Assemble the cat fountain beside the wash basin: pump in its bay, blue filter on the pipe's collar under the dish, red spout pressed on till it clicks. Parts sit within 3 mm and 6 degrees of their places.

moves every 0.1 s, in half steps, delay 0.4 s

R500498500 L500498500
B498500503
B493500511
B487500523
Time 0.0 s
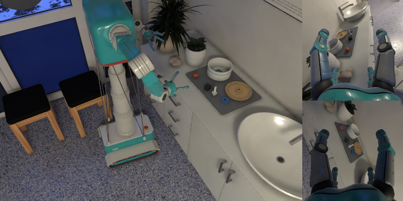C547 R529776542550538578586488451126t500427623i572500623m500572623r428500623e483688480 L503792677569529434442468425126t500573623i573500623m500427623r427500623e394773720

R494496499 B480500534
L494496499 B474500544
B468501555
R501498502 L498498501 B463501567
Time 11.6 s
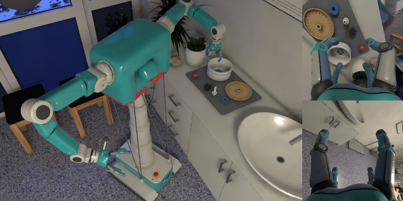C547 R458782414592538500505488401126t500427623i572500623m500572623r428500623e382694420 L597783612500600500426500433083t500548623i549500623m500451623r451500623e547714664

R500538500e500542500 L500538502e500544500
R500538500e500540500 L500538502e500544500
R500540500e500542500 L500540500e500546500
R500542502e500544500 L500542500e500546500
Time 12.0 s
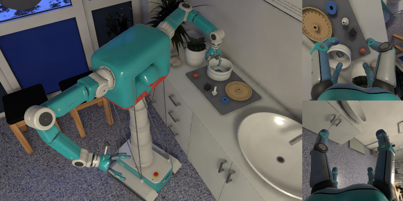C547 R458791414592538500505488401126t500427623i572500623m500572623r428500623e381704420 L597791612500600500426500433083t500548623i549500623m500451623r451500623e547724664

R500544500e500546498 L500544500e500548500
R500540500e500542498 L498540500e500544500
R500536500e500538500 L500536500e500540500
R498536500e502538500 L500536502e500542500
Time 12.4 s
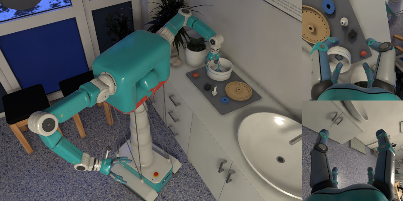C547 R458801414592538500505488401126t500427623i572500623m500572623r428500623e381713420 L597802612500600500426500433083t500548623i549500623m500451623r451500623e547734664

R498542501e502542499 L500542502e500546500
R500542500e502544499 L498542500e500548500
R500542500e502546499 L500542500e500548500
R500544500e500546498 L500544500e500548498
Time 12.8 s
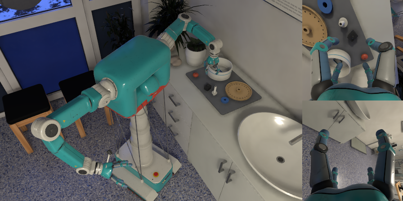C547 R458811414592538500505488401126t500427623i572500623m500572623r428500623e381722420 L597811612500600500426500433083t500548623i549500623m500451623r451500623e547743664

R500538500e502542499 L500540500e500544498
R500536500e502536499 L500536500e500542500
R500532500e506532499 L500530500e498542500
R500522500e507522497 L500522500e498536500
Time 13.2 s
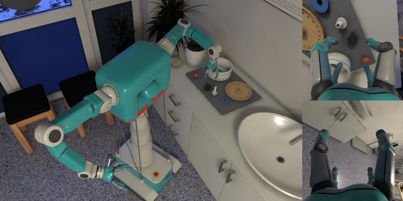C547 R458820414592538500505488401126t500427623i572500623m500572623r428500623e382732420 L597821612500600500426500433083t500548623i549500623m500451623r451500623e547754664

R500512502e504512499 L500512502e498522500
hold
hold
hold
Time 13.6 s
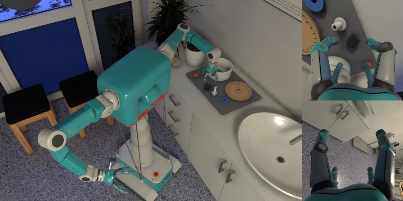C547 R458828414592538500505488401126t500427623i572500623m500572623r428500623e383740419 L597829612500600500426500433083t500548623i549500623m500451623r451500623e547763664

hold
hold
R500498500 L500516500t500495500i495500500m500505500r505500500
L498536501
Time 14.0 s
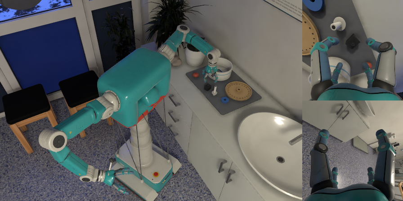C547 R458829414592538500505488401126t500427623i572500623m500572623r428500623e383741419 L597829612500600500426500433083t500548623i549500623m500451623r451500623e546766664

L497556503t500495500i495500500m500505500r505500500
L500568502500498500500t500495500i495500500m500505500r505500500
L500566502t500495500i495500500m500505500r505500500
L500554502t500495500i495500500m500505500r505500500
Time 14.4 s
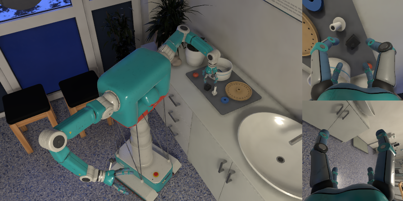C547 R458829414592538500505488401126t500427623i572500623m500572623r428500623e383741419 L597831612500600500426500433082t500548623i548500623m500452623r452500623e547766664

L498538500t500495500i495500500m500505500r505500500
L498526500t500495500i495500500m500505500r505500500
L500514500t500495500i495500500m500505500r505500500
Lt500495500i495500500m500505500r505500500
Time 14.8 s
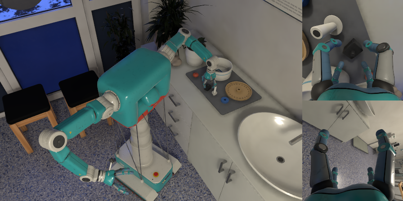C547 R458829414592538500505488401126t500427623i572500623m500572623r428500623e383741419 L597846613500600500427500432068t500540623i541500623m500459623r459500623e548771662

Lt500494500i495500500m500505500r505500500
Lt500494500i495500500m500505500r505500500
Lt500495500i495500500m500505500r505500500
Lt500494500i495500500m500505500r505500500
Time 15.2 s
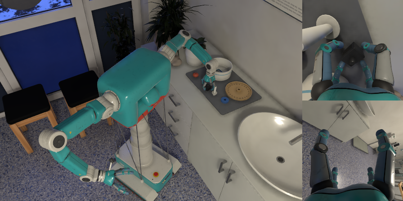C547 R458829414592538500505488401126t500427623i572500623m500572623r428500623e383741419 L597851612500600500427500432057t500534623i536500623m500464623r464500623e548775662

Lt500494500i495500500m500505500r505500500
Lt500500499i495500500m500501500r505500500
Li495500500r505500500
Li495500500r505500500
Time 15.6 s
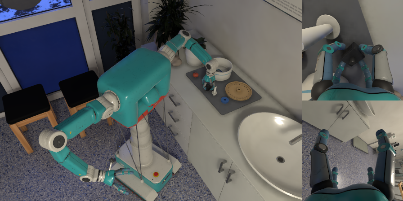C547 R458829414592538500505488401126t500427623i572500623m500572623r428500623e383741419 L597851612500600500427500432045t500528623i530500623m500469623r469500623e548775661

Li494500500r506500500
Li494500500r503500500
Li498500499m500503499r503500499
Lt500493498i489500495m500512496r512500495
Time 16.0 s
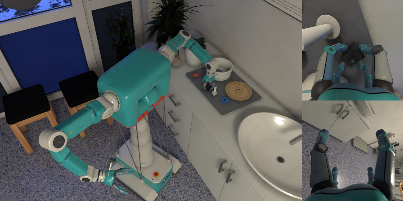C547 R458829414592538500505488401126t500427623i572500623m500572623r428500623e383741419 L597851612500600500427500432044t500528623i526500623m500470624r474500623e548775661

Lt500487495i481500490m500521492r520500490
Lt500488496i482500491m500519493r519500491
hold
Li483500492
L500496500
L500494500
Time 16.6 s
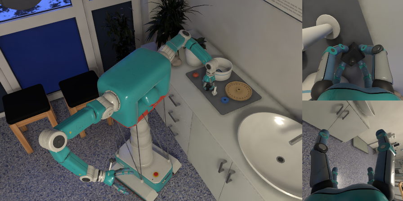C547 R458829414592538500505488401126t500427623i572500623m500572623r428500623e383741419 L597851613500600500427500432041t500527622i522500623m500472623r477500623e548775662

hold
hold
hold
L500480502500496500500
L500460502500490500500
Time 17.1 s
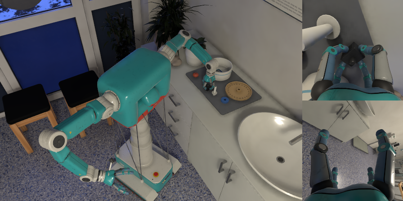C547 R458829414592538500505488401126t500427623i572500623m500572623r428500623e383741419 L597851612500600500427500432041t500526622i522500623m500472623r477500623e548774662

L501446504500480500500
L506438510500470502500t500488496i482500492m500519493
L512436517500464502500t500486494i480500490m500521491r521500489
L517438524502464500500t500485494i478500489m500523490r523500488
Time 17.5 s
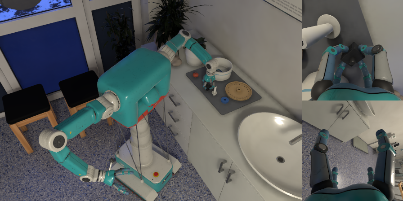C547 R458829414592538500505488401126t500427623i572500623m500572623r428500623e383741419 L597850613500600500428500431041t500526622i522500623m500472623r477500623e548774662

L523446534502464500500t500484493i477500488m500524489r524500487
L527456543500464500500
L530466548500464500500
L533474551502464500500
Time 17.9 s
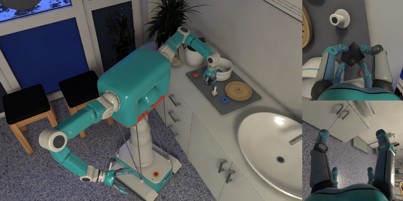C547 R458829414592538500505488401126t500427623i572500623m500572623r428500623e383741419 L598839614499600500440499420041t500526623i522500623m500472623r477500623e546768663

L537482554502464500500
L536488556500464500500
L536494556500464500500
L536498556502464500500
